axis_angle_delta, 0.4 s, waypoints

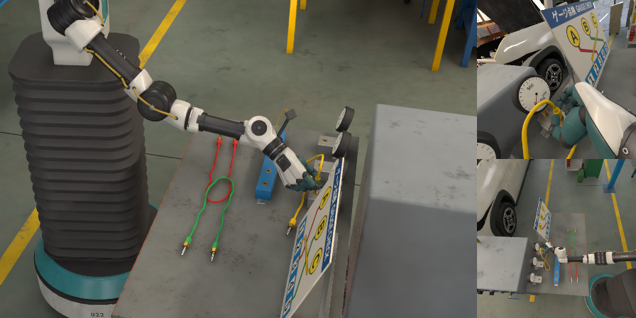R 717 -458 72, 80 6 -60, 8 -100 0, 3, tips 17 34 106, 19 58 107, 6 45 63, -10 43 56, -22 42 51. Base. Camera 468 -1872 1214, 1 80 -60, 100 1 3

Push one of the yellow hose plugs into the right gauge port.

position: -0.2 0.0 -1.4; rotation: -0.05 1.00 0.01 6.8; gripper: 0.0; thumb: 0.1 0.8 -0.5; index: 0.1 -0.9 -0.6; middle: 0.0 0.0 0.0; ring: 0.0 -0.1 0.0; little: 0.0 0.0 0.0
base: 0.0 0.0 0.0
